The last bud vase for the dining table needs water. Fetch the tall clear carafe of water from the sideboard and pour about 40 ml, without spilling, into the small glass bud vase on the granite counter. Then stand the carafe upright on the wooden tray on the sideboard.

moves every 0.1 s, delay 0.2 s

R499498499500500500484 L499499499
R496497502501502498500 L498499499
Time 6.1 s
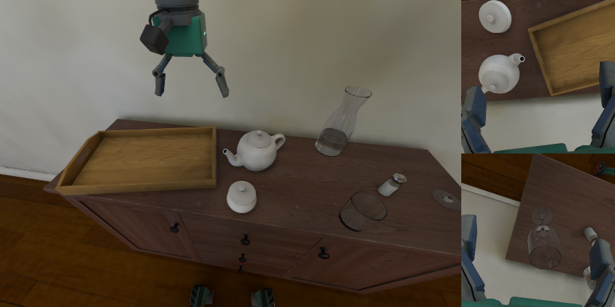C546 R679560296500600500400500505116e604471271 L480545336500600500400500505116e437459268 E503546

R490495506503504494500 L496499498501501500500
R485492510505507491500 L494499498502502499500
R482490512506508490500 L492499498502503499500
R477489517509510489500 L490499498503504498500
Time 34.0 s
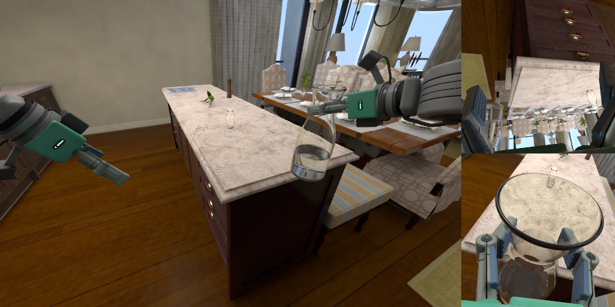C530 R557533360453534581587500550054e642500257 L436555327534585541423500564116e369477241 E500530

B531565464
B532567463
B533568463
B533569462
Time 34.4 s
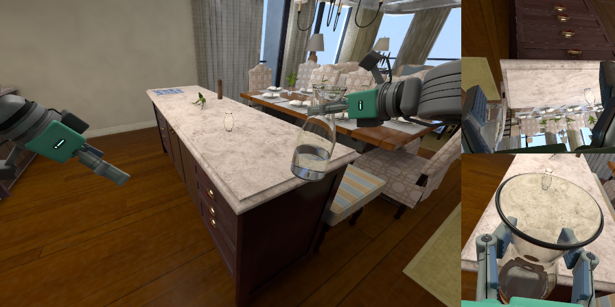C530 R557533360453534581587500550054e642500257 L436555327534585541423500564116e369477241 E500530

B533569462
B534570461
B534571460
B535571460
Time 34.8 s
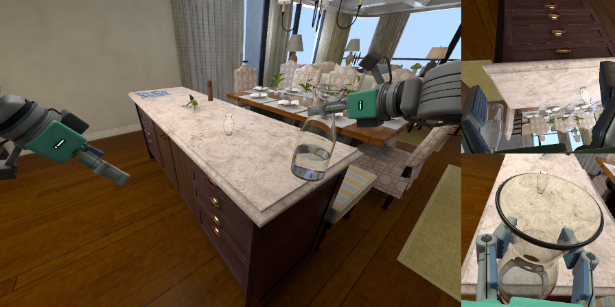C530 R558533360453534581587500550054e642501257 L437555327534585541423500564116e369477241 E500530

B535572460
B535572460
B534572460
B534571460
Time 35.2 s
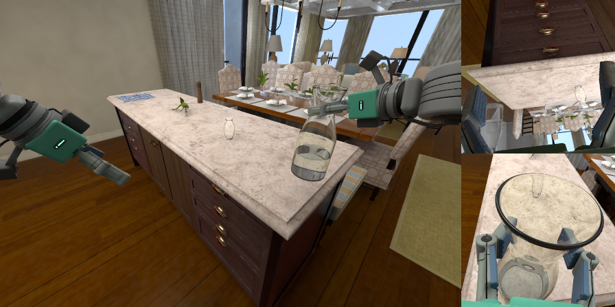C530 R558533360453534581587500550054e642501257 L437555327534585541423500564116e370477242 E500530

B534571461
B535571461
B534570461
B533568461
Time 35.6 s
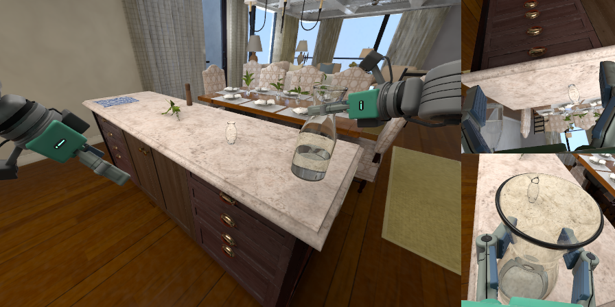C530 R558533360453534581587500550054e643501257 L437555327534585541423500564116e370477242 E500530

B532567462
B532566464
B531565464
B530563465
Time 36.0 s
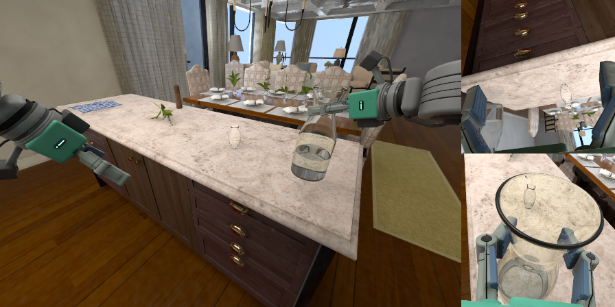C530 R558533360453534581587500550054e643501257 L437555327534585541423500564116e370477242 E500530

B529561466
B528559467
B527557468
B526555470
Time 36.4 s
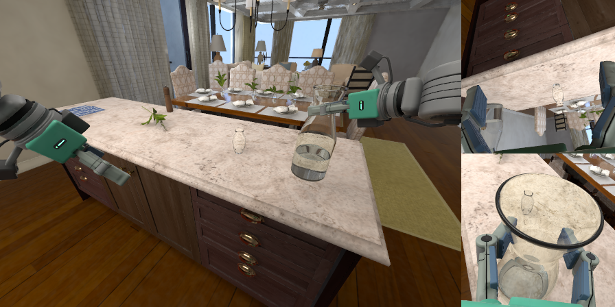C530 R558533360453534581587500550054e643501257 L437555327534585541423500564116e370477241 E500530

B525553471
B524551472
B523548474
B521545475
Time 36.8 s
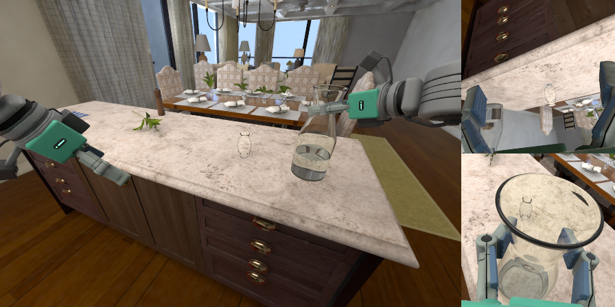C530 R558533360453534581587500550054e643501257 L437555326534585541423500564116e370477241 E500530

B519541477
B518538478
B517536480
B515533482
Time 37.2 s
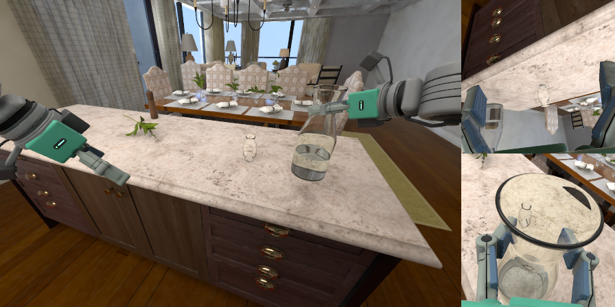C530 R558533360453534581587500550054e643501257 L437555326534585541423500564116e371477241 E500530

B513529484
B512526486
B510523488
B508519490
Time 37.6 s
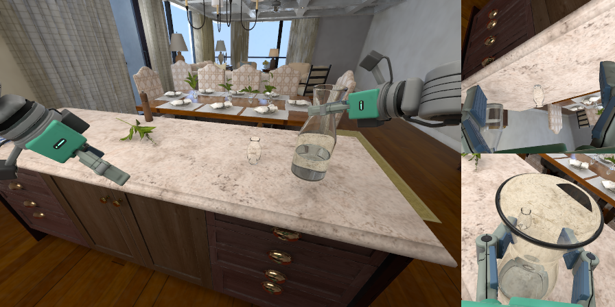C530 R558533360453534581587500550054e643501257 L437555326534585541423500564116e371477241 E500530

B507515491
B506512493
B504508495
B502504498
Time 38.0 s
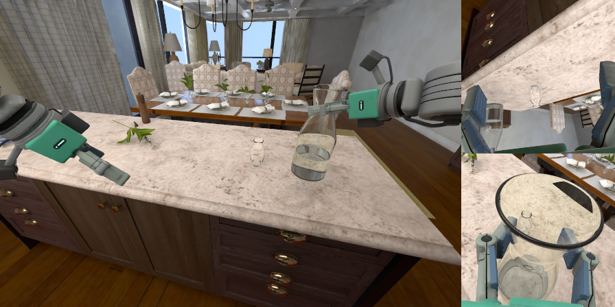C530 R558533360453534581587500550054e644501257 L437555326534585541423500564116e371477241 E500530

hold
hold
hold
hold
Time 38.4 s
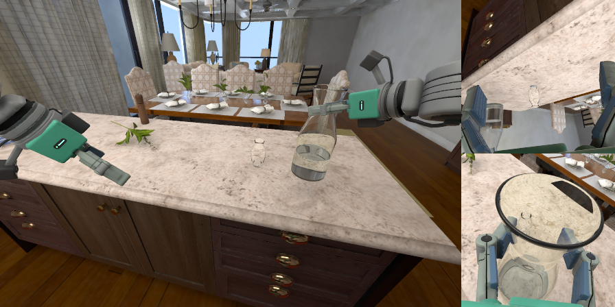C530 R558533360453534581587500550054e644501257 L437555326534585541423500564116e371477241 E500530

hold
hold
R499497498 L502499501
R499497499501500499500 L505501504
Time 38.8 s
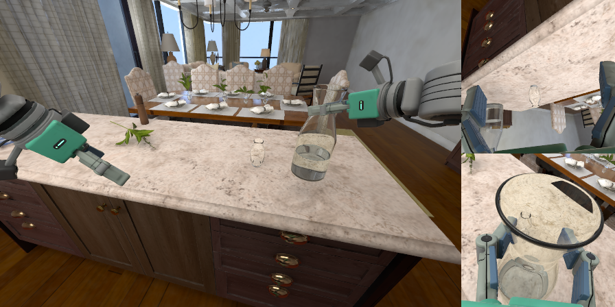C530 R558533360453534581587500550054e643501257 L437555326534585541423500564116e370477241 E500530

R499498501501500498500 L510503508500501500500
R499500502501500498500 L513504511500502500500
R499501504502500497500 L518505516500502500500
R499502506503500495500 L522506520500502500500
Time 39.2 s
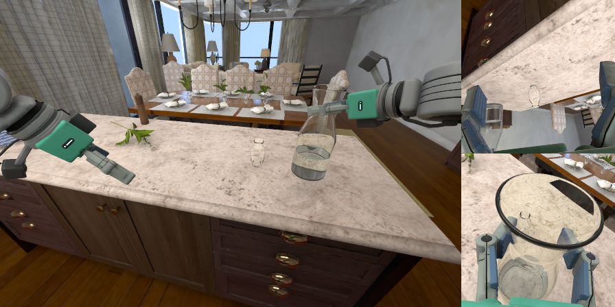C530 R558533361454534582587498550054e642501258 L439556329534585540424500564116e372476245 E500530

R499503508503500494500 L526507522500503500500
R498505509504500493500 L526508523501503500500
R497505511505500492500 L525508523501503499500
R497507513505500490500 L525507522
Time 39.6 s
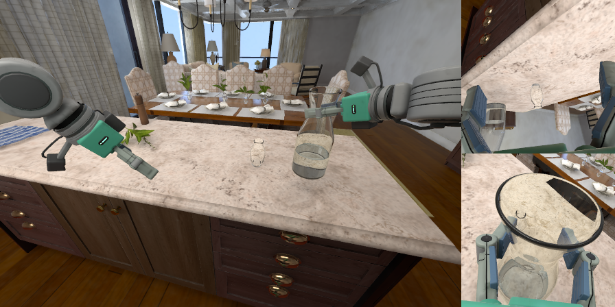C530 R558535364456534583586491550054e641501261 L448559337535585539426500567116e380475256 E500530

R496508515505500489500 L525507522500502500500
R496508516507500488500 L525507522501503500500
R496509518507500487500 L525508523501503500500
R495509519508500486500 L524508523501502499500
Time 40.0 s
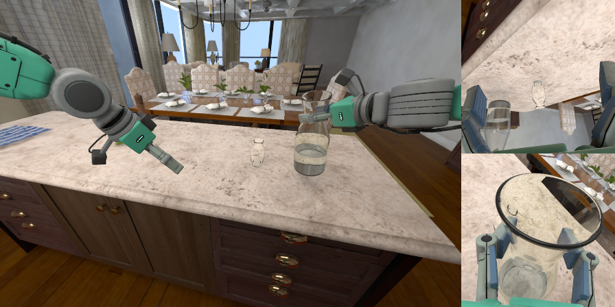C530 R557539370460533586584476548054e638502266 L459562347537585537428500570116e390477269 E500530

R493509520508500485500 L524507523500502499500
R493510520509500485500 L524507522500503499500
R493510521509500484500 L525507522501503500500e519521528
R493510521509500483500 L525508522501502500500
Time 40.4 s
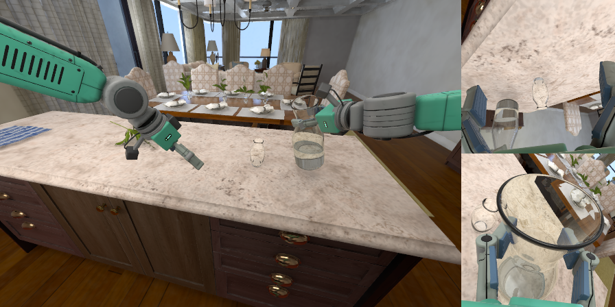C530 R555545379466531589578456545054e633505275 L470566357538585536431500572116e398482280 E500530

R492509521509501483500 L525507522501502500500
R491509520509501483500 L524507522500503500500
R491509520509500483500 L524507523501503499500
R491508519509500483500 L524508523501502499500
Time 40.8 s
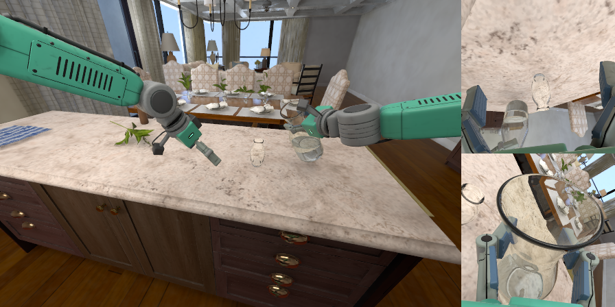C531 R552551389472526593567436538054e625507283 L481570367539585535434500575116e407489290 E500530

R491508518509500484500 L525507522501502500500
R491508517509501484500 L524506520500502500500
R491507516509501485500 L520505517501502500500
R491506514508501485500 L515504513501502499500
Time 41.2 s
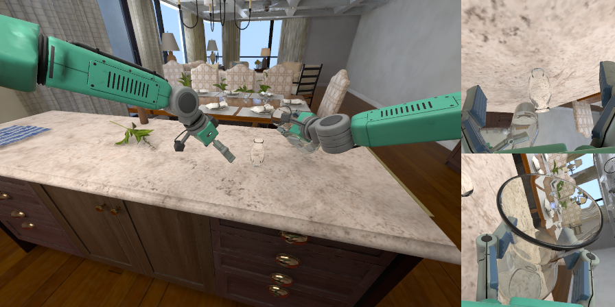C531 R549556398477520595551419530053e617510291 L492574377540585533437500577116e416498299 E500530

R491505512507500486500 L510501509
R492504511507500487500 L506500505
R492503509507500489500 L502499501
R493503508506501490500
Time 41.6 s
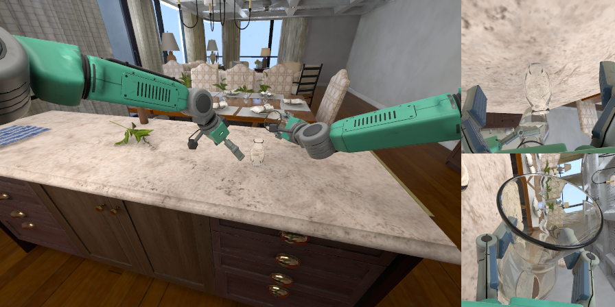C531 R546561405481515597536409521053e608513297 L499577384542585532439500579116e423506303 E500530

R494501506505501491500
R494499504505500492500
R496499503504500493500
R497500502503500494500
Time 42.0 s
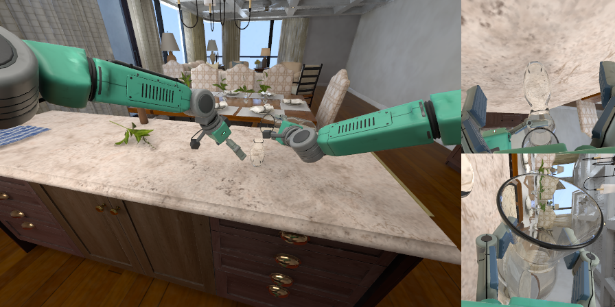C531 R543563409482510598526405515053e603516301 L500577385542585532439500579116e425506303 E500530

R498497501503500495500
hold
hold
R499496498502500496500
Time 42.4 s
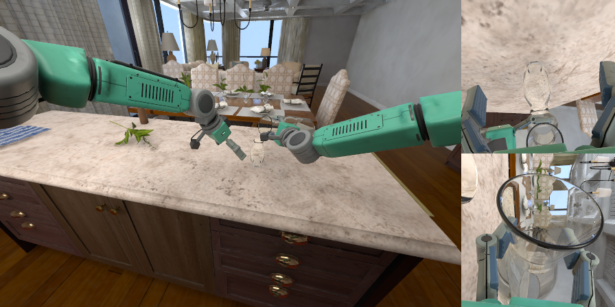C531 R542565411482509598522403512053e601517302 L500577385542585532439500579116e425506303 E500530

R499496498503500495500
hold
hold
R499496498502500496500
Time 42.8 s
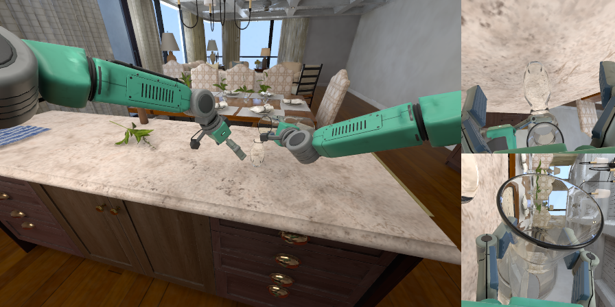C531 R542565411482508598520403512053e600517302 L500577385542585532439500579116e425506303 E500530

hold
L499497498
L499497497
L499497497
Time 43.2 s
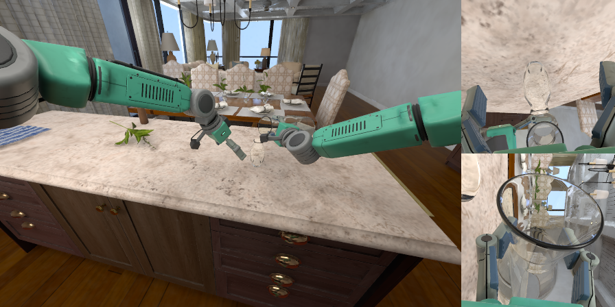C531 R542565411482508598519402511053e600517302 L500577385542585532439500579116e425506303 E500530

hold
hold
hold
hold
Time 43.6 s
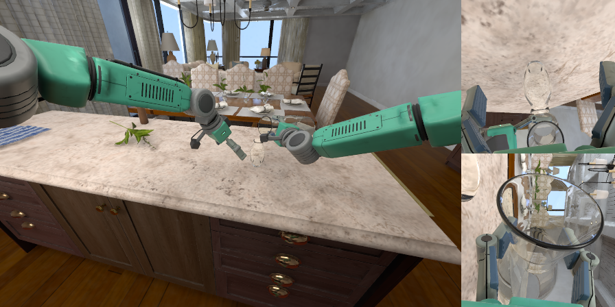C531 R542565411482508598519402511053e600517302 L500577385542585532439500579116e425506303 E500530

hold
hold
hold
hold
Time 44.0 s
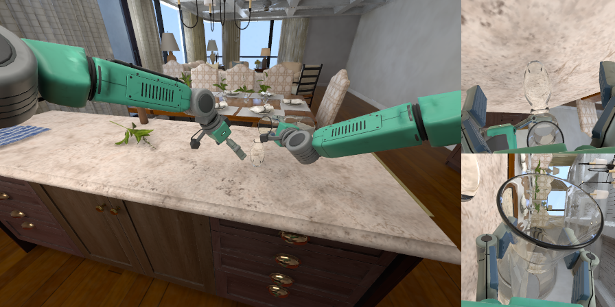C531 R542565411482508598519402511053e600517302 L500577385542585532439500579116e425506303 E500530

hold
hold
hold
hold
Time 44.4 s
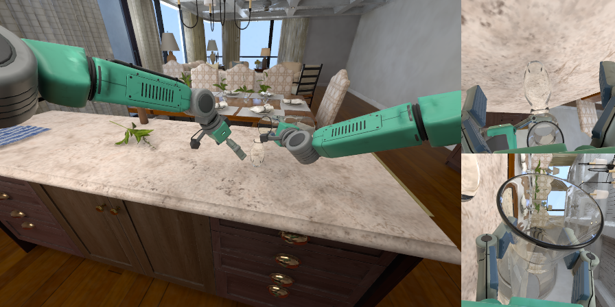C531 R542565411482508598519402511053e600517302 L500577385542585532439500579116e425506303 E500530

hold
hold
hold
hold
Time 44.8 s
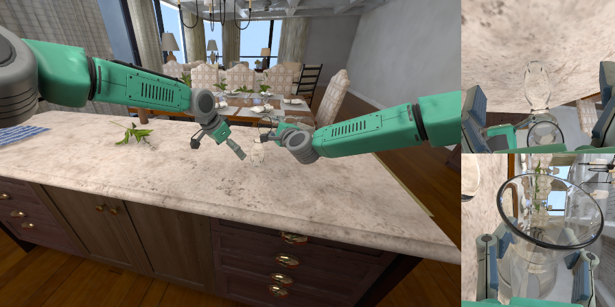C531 R542565411482508598519402511053e600517302 L500577385542585532439500579116e425506303 E500530

hold
hold
hold
hold
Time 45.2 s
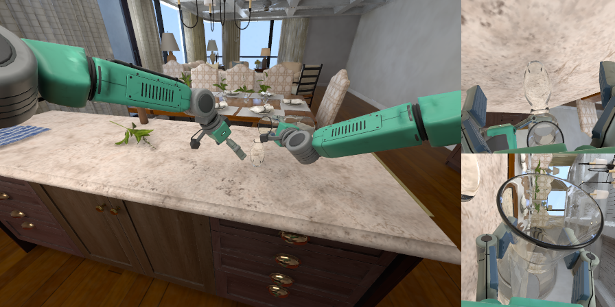C531 R542565411482508598519402511053e600517302 L500577385542585532439500579116e425506303 E500530

hold
hold
hold
hold
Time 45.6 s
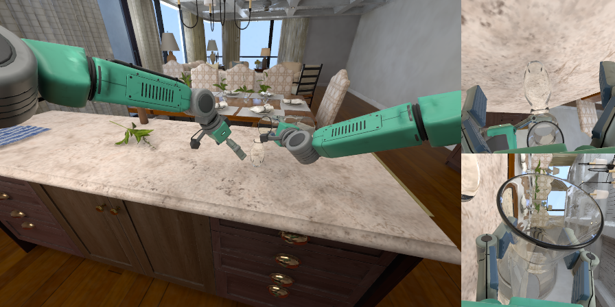C531 R542565411482508598519402511053e600517302 L500577385542585532439500579116e425506303 E500530

hold
hold
hold
hold
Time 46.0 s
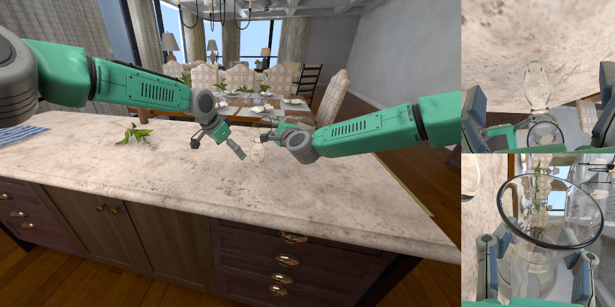C531 R542565411482508598519402511053e600517302 L500577385542585532439500579116e425506303 E500530

R498496497
R498497497503501496500
R498497497
R498497496
